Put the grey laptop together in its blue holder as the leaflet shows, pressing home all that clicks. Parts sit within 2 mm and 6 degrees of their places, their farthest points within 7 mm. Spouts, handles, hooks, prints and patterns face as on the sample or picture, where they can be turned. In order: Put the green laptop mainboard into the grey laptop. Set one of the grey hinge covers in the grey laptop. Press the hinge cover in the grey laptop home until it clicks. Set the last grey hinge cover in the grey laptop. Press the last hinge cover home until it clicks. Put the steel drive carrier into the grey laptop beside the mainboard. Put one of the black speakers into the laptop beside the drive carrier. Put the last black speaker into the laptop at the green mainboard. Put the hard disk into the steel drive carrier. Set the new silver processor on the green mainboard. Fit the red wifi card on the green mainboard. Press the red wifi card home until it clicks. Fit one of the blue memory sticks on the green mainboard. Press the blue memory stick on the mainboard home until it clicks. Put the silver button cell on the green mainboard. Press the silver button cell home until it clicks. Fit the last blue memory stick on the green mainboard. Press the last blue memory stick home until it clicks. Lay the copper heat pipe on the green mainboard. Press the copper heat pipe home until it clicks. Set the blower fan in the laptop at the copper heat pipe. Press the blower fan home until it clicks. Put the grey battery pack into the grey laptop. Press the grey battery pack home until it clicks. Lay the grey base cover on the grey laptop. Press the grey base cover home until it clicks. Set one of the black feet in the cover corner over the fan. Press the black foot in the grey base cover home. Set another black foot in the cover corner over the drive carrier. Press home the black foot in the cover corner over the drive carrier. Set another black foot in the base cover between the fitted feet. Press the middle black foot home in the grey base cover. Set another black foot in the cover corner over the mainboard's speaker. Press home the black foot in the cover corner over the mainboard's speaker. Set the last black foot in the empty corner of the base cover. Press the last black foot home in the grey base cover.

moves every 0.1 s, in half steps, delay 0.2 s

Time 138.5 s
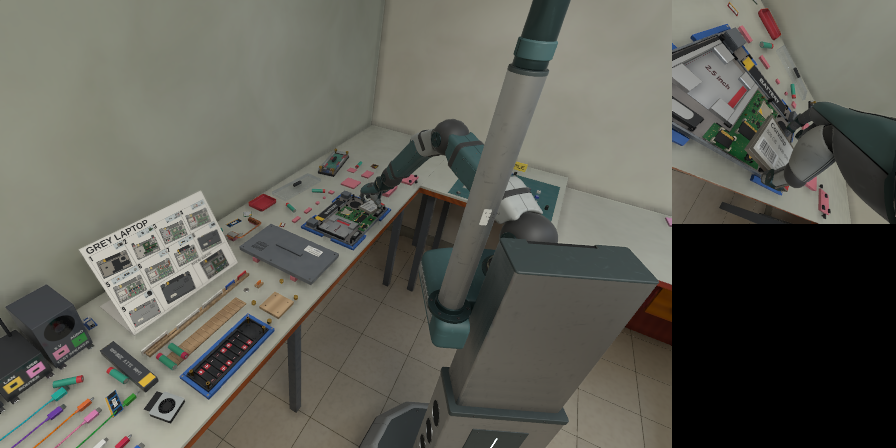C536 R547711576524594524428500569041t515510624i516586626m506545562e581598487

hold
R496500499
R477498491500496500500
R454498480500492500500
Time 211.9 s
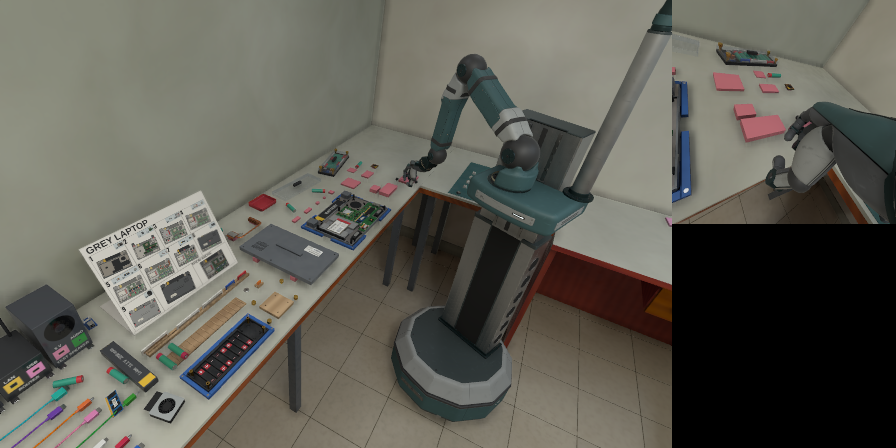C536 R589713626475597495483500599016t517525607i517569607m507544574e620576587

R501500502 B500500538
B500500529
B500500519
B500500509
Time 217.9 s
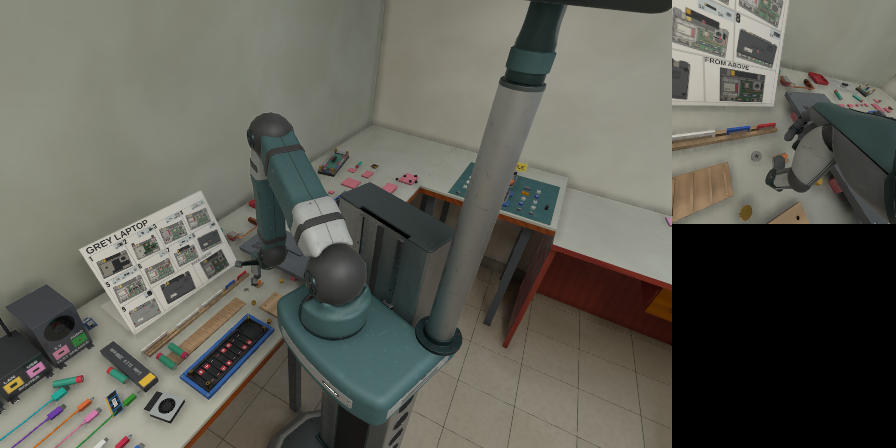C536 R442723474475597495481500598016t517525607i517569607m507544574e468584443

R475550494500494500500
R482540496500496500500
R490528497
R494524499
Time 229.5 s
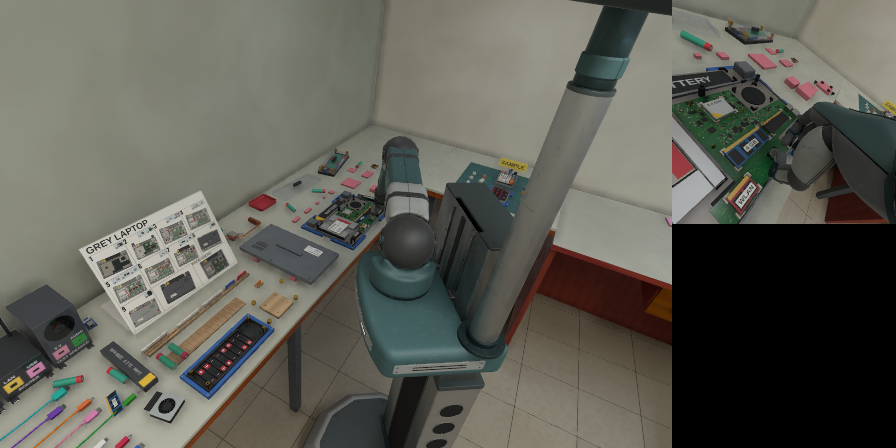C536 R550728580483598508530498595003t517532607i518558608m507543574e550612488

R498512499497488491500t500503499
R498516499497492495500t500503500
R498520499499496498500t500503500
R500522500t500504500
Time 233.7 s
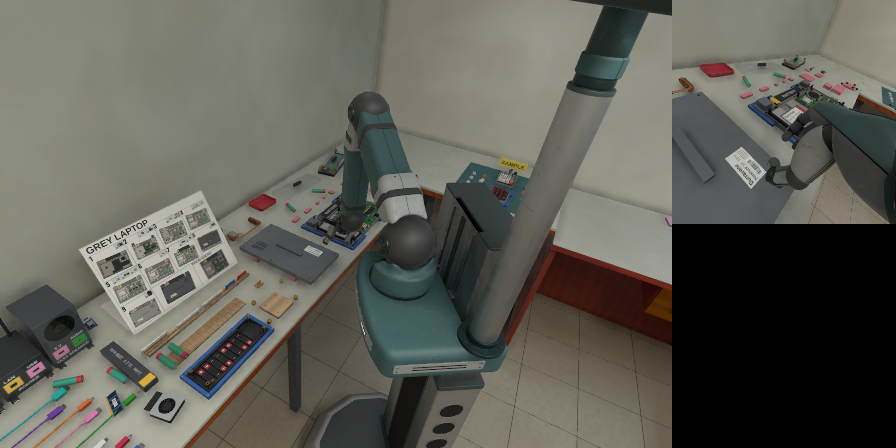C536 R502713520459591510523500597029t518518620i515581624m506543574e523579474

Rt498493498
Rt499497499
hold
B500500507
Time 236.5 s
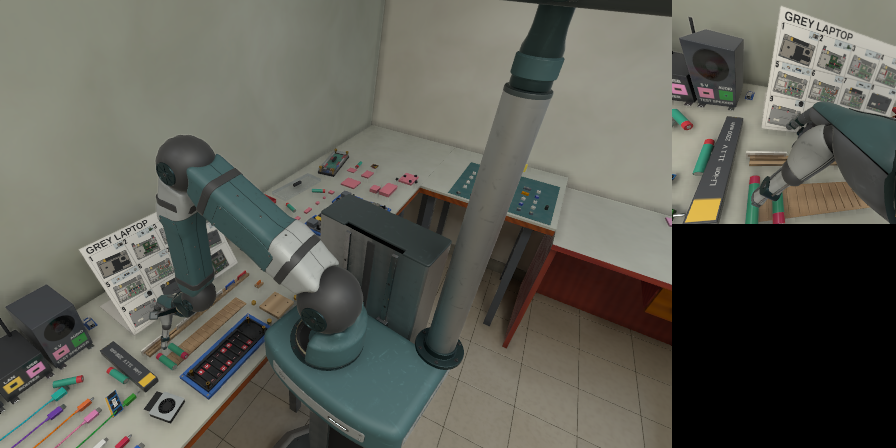C536 R389713407465591476445500583072t515488623i516606624m506543574e437579392

B525501534
B516501521
R501500502 B507501509
R501500504
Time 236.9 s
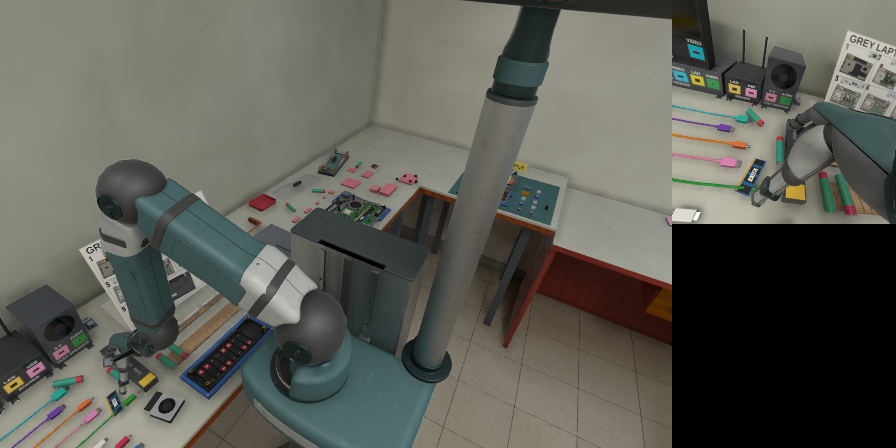C536 R377713378468591472434500575072t515488623i516606624m506543574e426579370

hold
hold
hold
R519504513500506500500t500509502i500490502 B500500500
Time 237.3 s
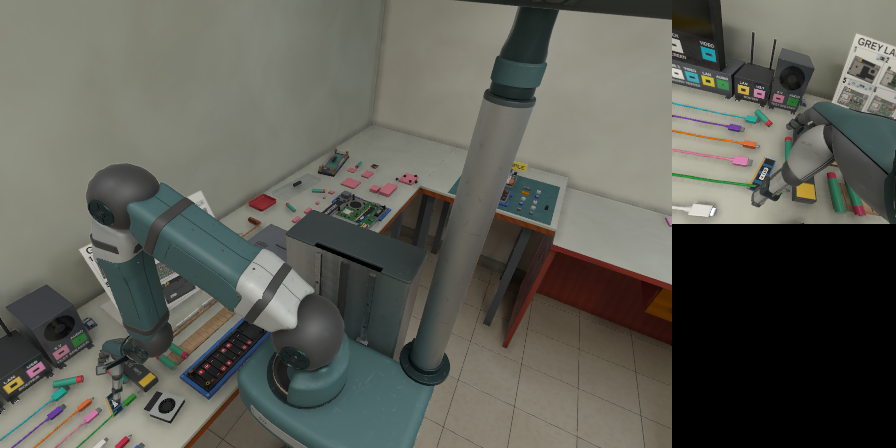C536 R376713375469591472433500574072t515488623i516606624m506543574e425579367

R536508526499510503500i500489502
R534518527499510503500t500508501i500493501
R523524518498508501500t500505500i500496500
R511518509t500503500
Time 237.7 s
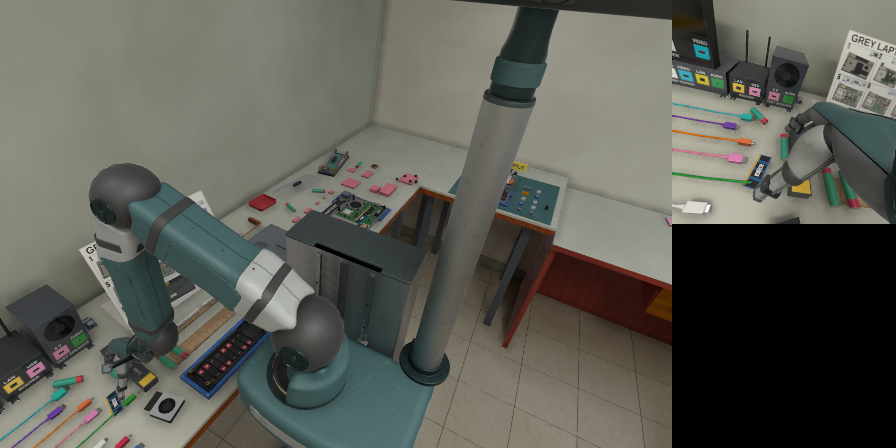C536 R379714378467590472436500577061t515494624i516597626m506543574e426580369

Rt500499500i499500500
Rt500504500i500496500m500500499
Rt500502500i500499500m499500500
Rt500503500i500497500
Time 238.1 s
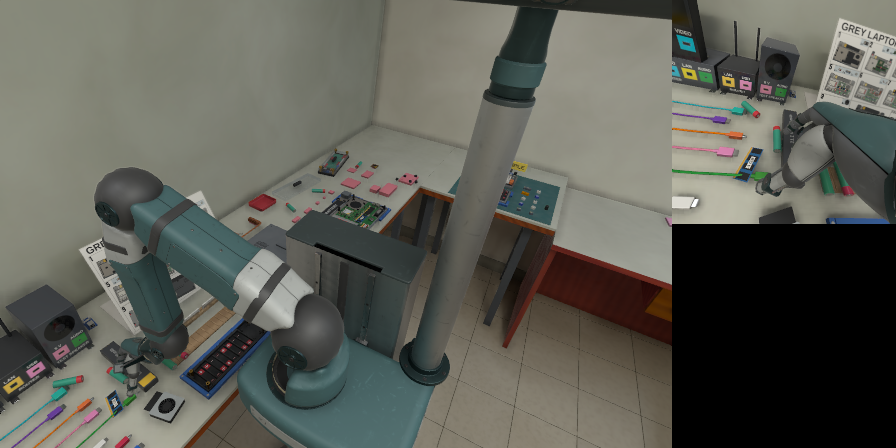C536 R382717380466590473438500579055t515498625i515594626m506543574e425583372

Rt500499500i500501500m500500501
R494510494501498502500t500503500i500497500m501500500
R484528484501496502500t500501500i500499500
R477542476498494501500t500505500i500495500m500500499
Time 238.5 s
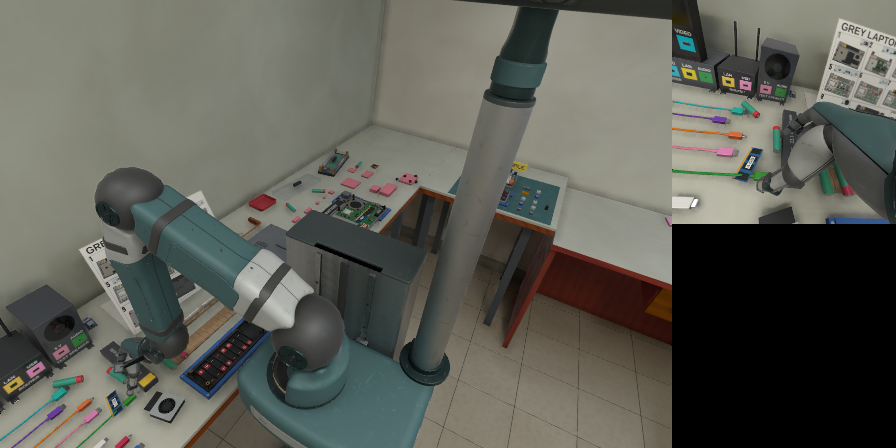C536 R382717380466590473438500579052t515500625i515592626m506543574e425583372

R474546473498494501500t499500500i500502500m499500500
R480542477499494503500t500499500
R486532483501496502500m500500501
R491526492500498500500
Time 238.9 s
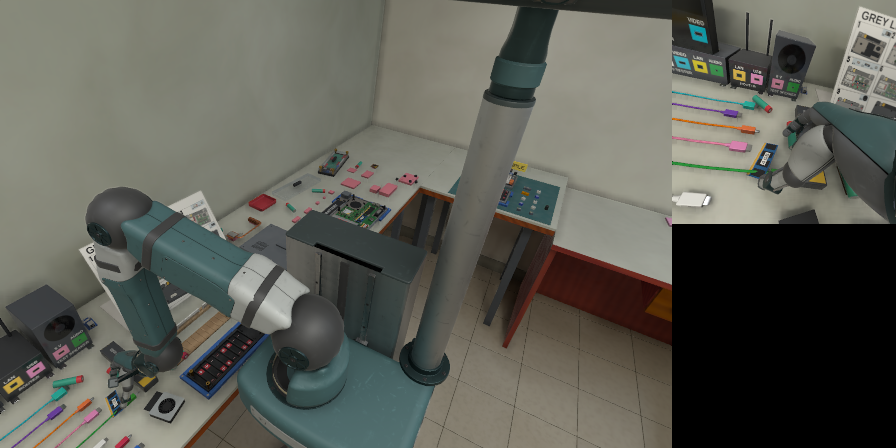C536 R378726375466589471435500576048t515503625i515590626m506543574e420591370

R496524495
R499518498
R500508500
hold
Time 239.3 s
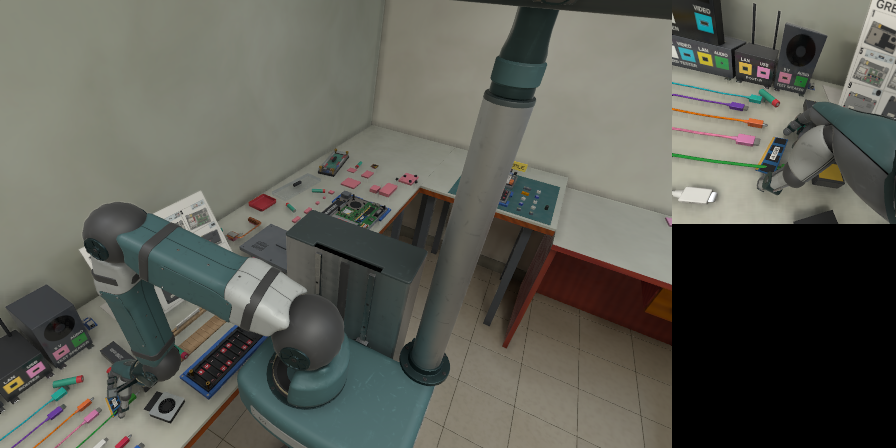C536 R376732373466589470434500575051t515502625i515592626m506543574e417597369

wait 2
Rt500503500i500497500
hold
Rt500503500i500497500
Rt500503500i500497500
Rt500503500i500497500
Rt500503500i500497500
Rt500503500i500497500
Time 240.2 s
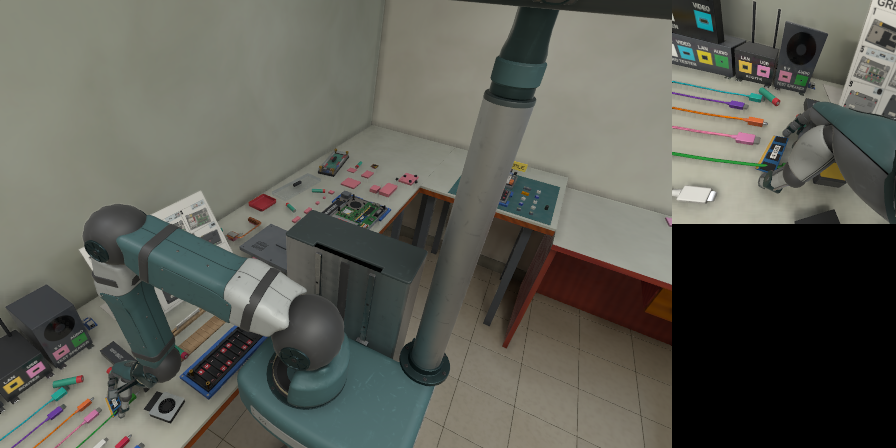C536 R376732373466589470434500575044t515506625i515587626m506543574e417598369

Rt500503500i500497500
Ri500497500
Rt500501500i500499500
Rt500505500i500495500m500500497
Rt500507500i500493500
Rm500500497
Rt500507500i500493500m500500497
Rm500500497
Rm500500497
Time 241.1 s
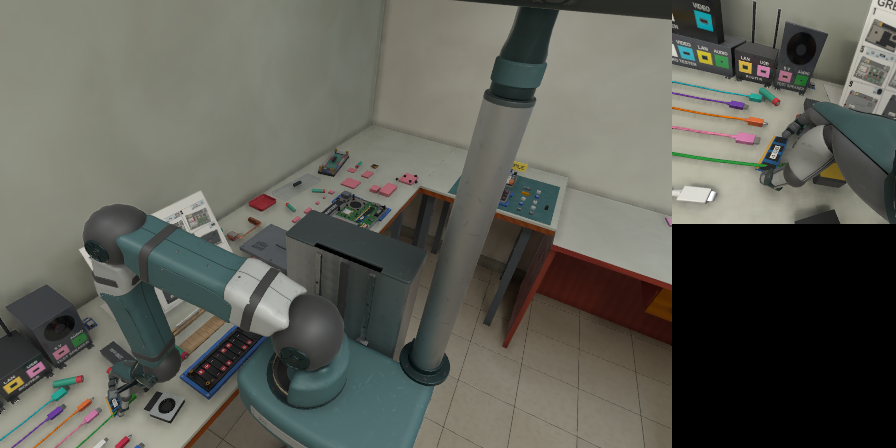C536 R376732373466589470434500575040t516509625i515584626m506543571e417598369

Rm500500497
hold
R497498503m500500497
R494492506
R492486509m500500497
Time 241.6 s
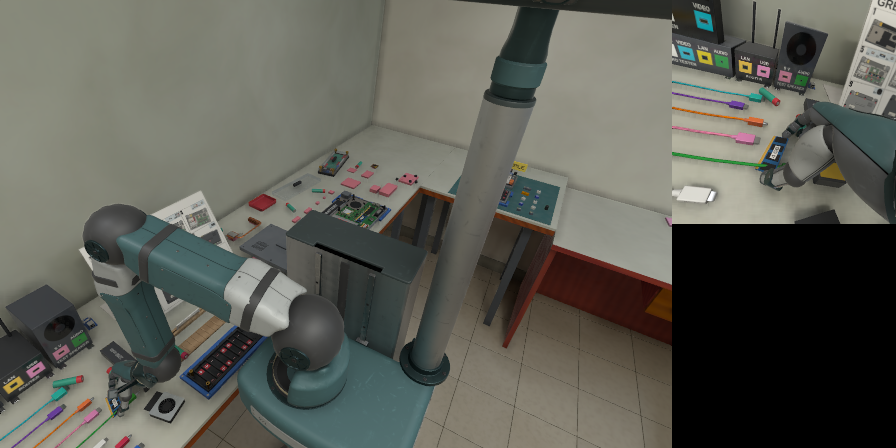C536 R376732373466589470434500575040t516509625i515584626m506543567e417598369

R494482508500502500500
R496472506
R495460504m500501499
R497440503
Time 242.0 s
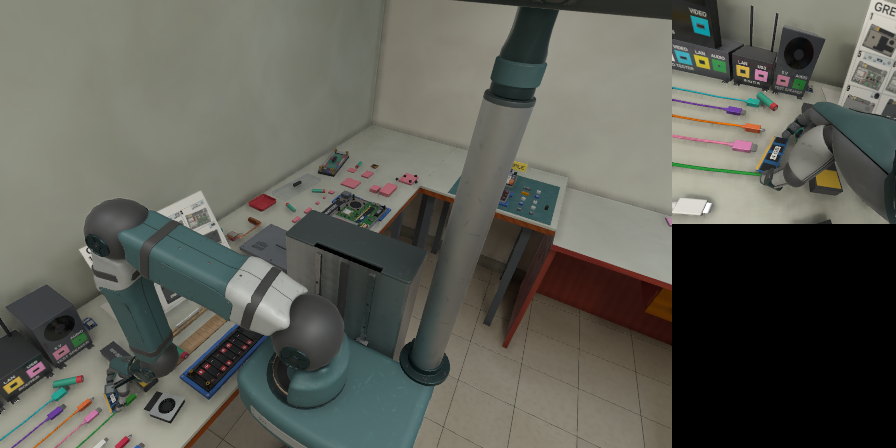C536 R375729375466589471435500576040t515509625i515584626m506543564e418596369

R499424503
R500430500
R499446498
R499472498
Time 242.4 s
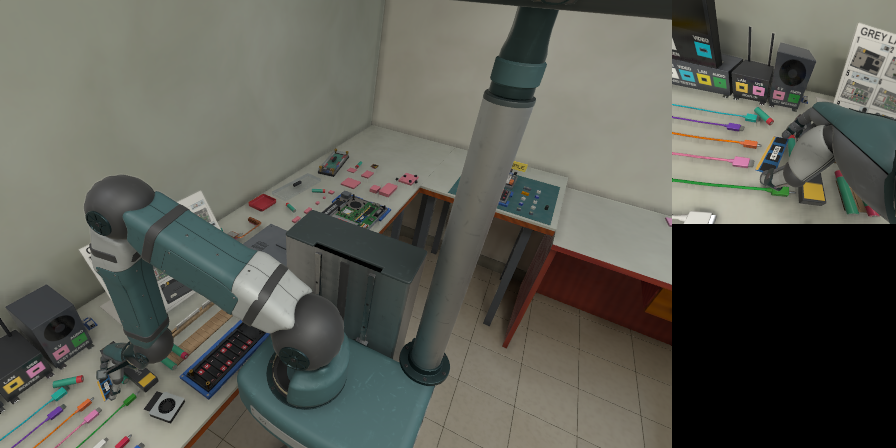C536 R374715376466589471435500576040t515509625i515584626m506544563e423584368

R500490500
hold
hold
hold
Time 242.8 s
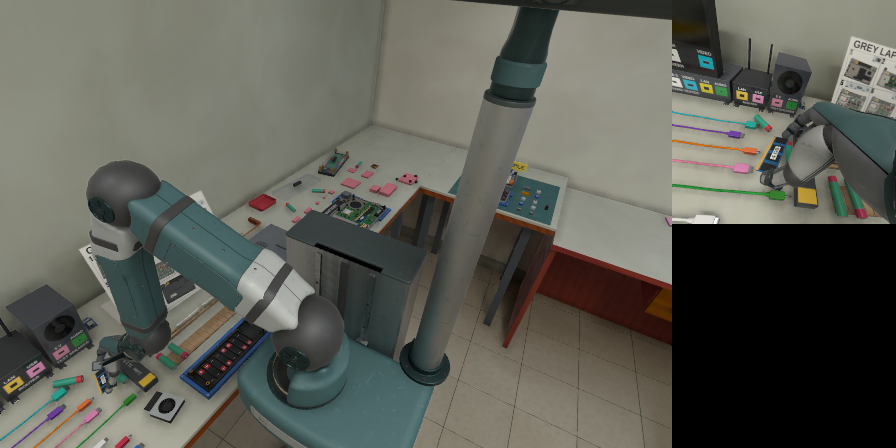C536 R374710376466589471435500576040t515509625i515584626m506544563e426578367

B495500498
B487500494
B477500490
B467500487
B458501484
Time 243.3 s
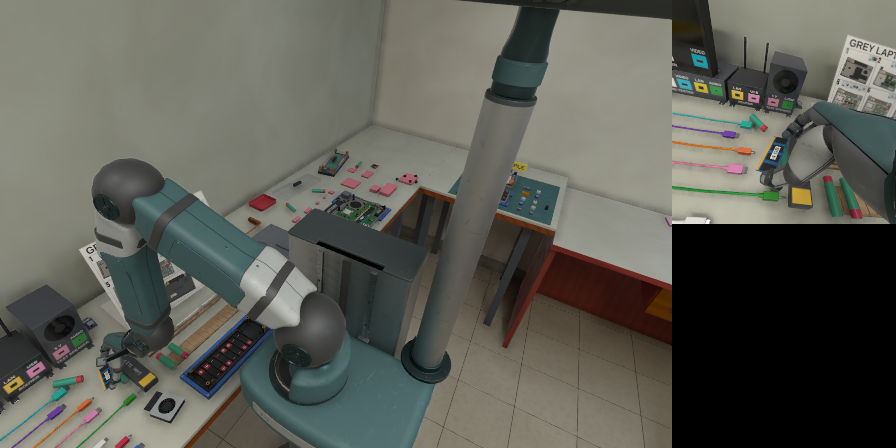C536 R376710380466589471436500577040t515509625i515584626m506544563e427578370

B451501480
B445501478
B439501476
B435502472
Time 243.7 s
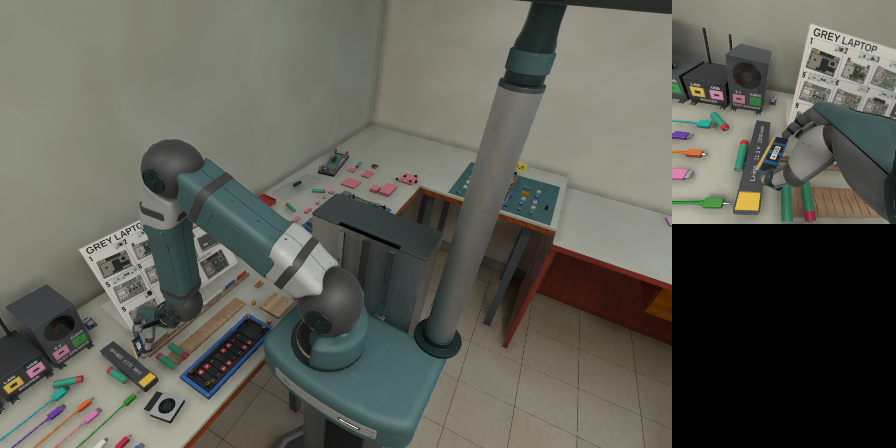C536 R387710403464589473440500580040t515509625i515584626m506544563e437578388

R501500502 B431502471
B429502471
B429502472
B431502471
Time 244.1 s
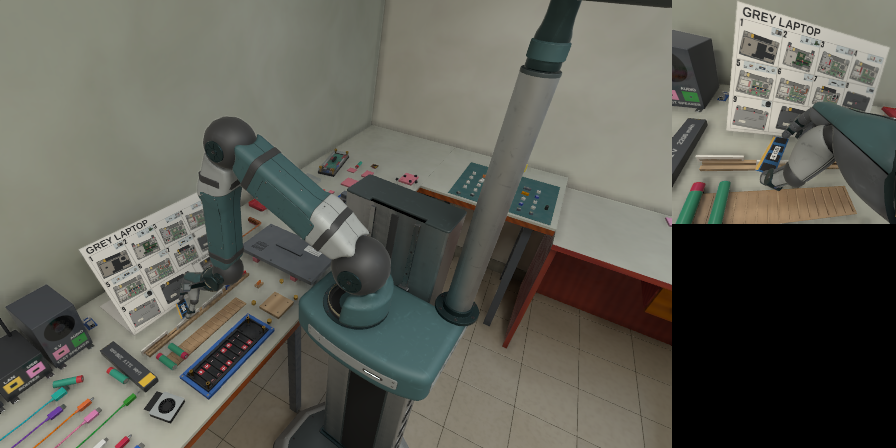C536 R405710436462589476447500585040t515509625i515584626m506544563e453578416

Rt499507499m500501500 B432502473
B436502474
Ri501493499 B442501476
B448501479
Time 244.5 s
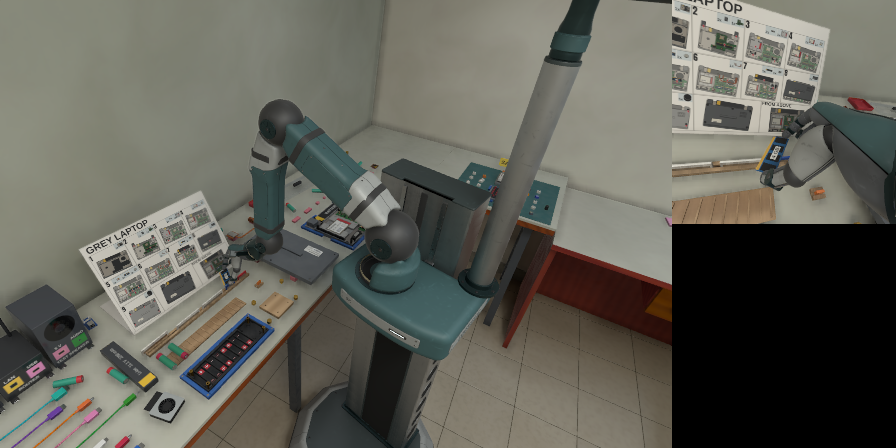C536 R428710470460589479454500589040t515509624i515584626m506545563e474578446

B454501481
B462501484
R499500498t501508500 B472501489
R498500497 B481500493
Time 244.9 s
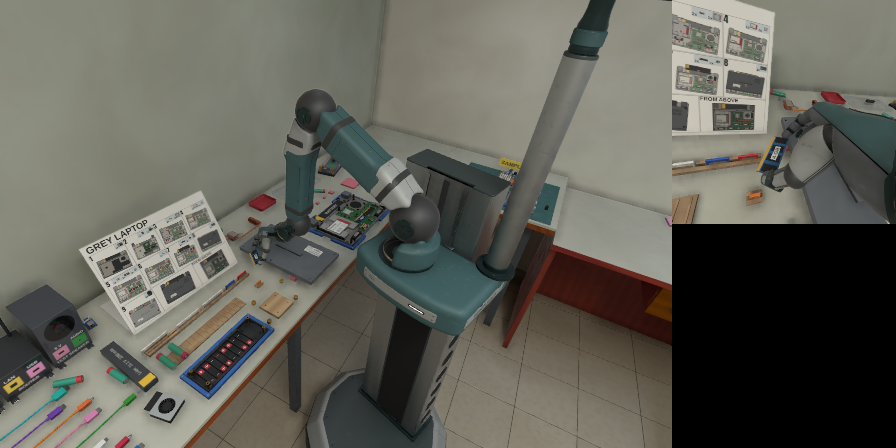C536 R446710493459589482460500592041t514509624i516583625m506545563e491578467

B491500497
hold
hold
hold
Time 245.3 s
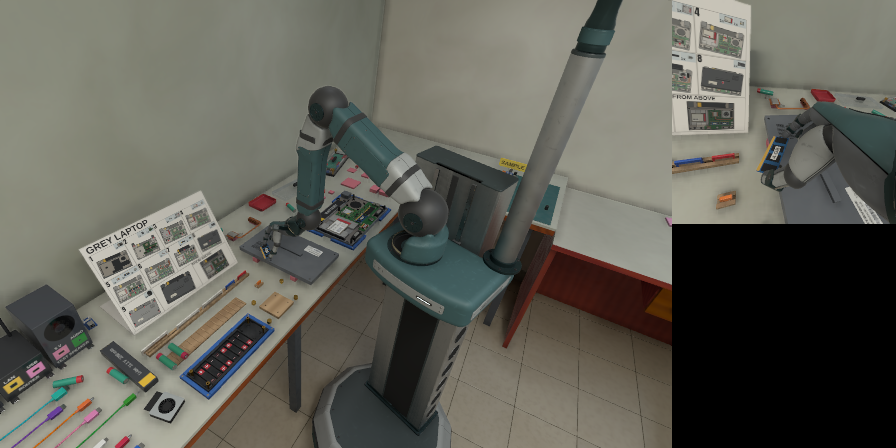C536 R452710499458589482461500592040t514509624i516584625m506545563e499578475

hold
hold
hold
hold
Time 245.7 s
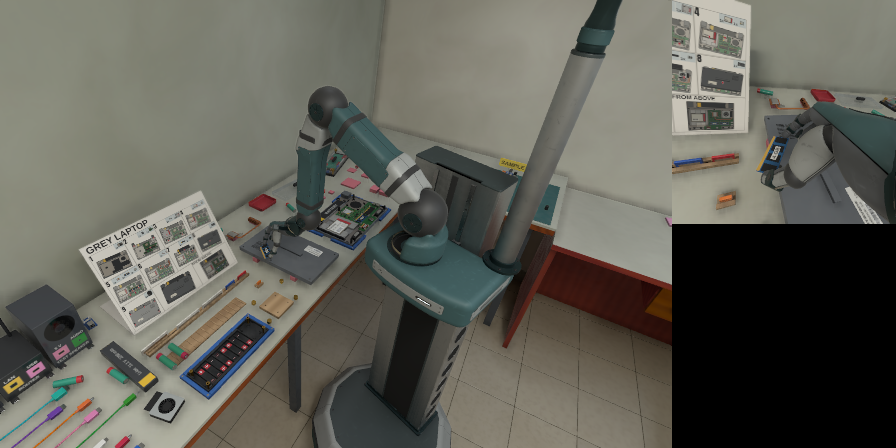C536 R452710499459589483461500592040t514509624i516584625m506545563e499578475

R500502524500506500500t502507500i500493500
R500504552500510503500
R498504573500514503500
R498504583500516503500
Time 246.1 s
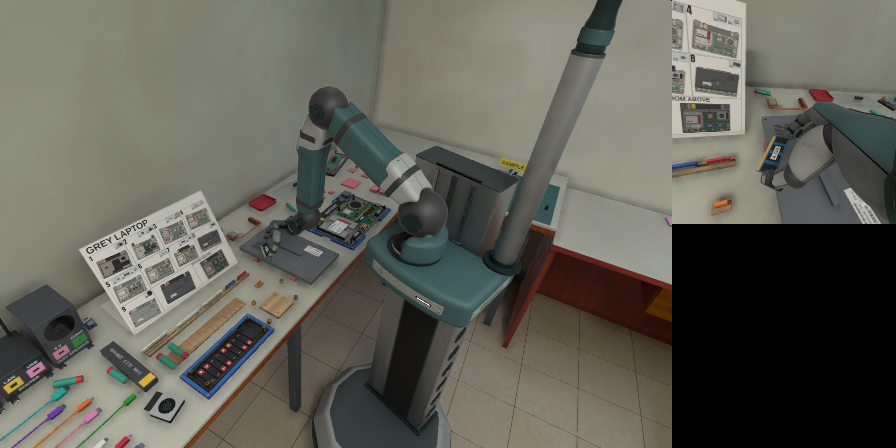C536 R452711503458589484464500593040t515509624i515584625m506545563e499578476

R500506589500516503500
R502506592500516503500
R501506593500516503500
R500504592500516503500
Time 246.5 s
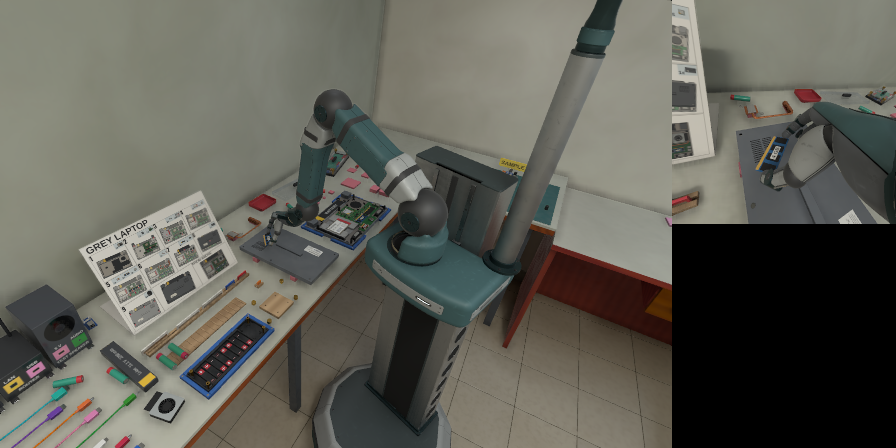C536 R451712520454588488475500597040t516509624i515584625m506545563e502581482

R501504590500514503500
R501504590500514503500
R501506590501514504500
R501506590502512503500
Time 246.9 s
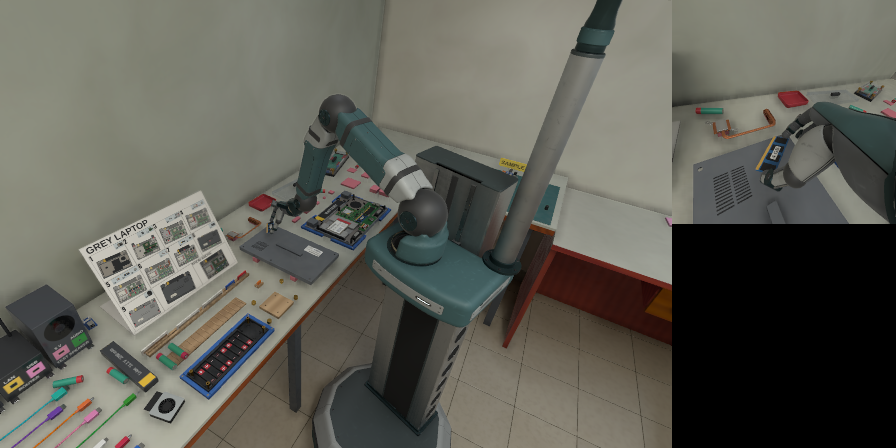C536 R450713539452587492485501599040t516509624i515584625m506545563e505586489

R503506589501512502500
R501506590500512503500
R501508590501512504500
R502514588501512504500
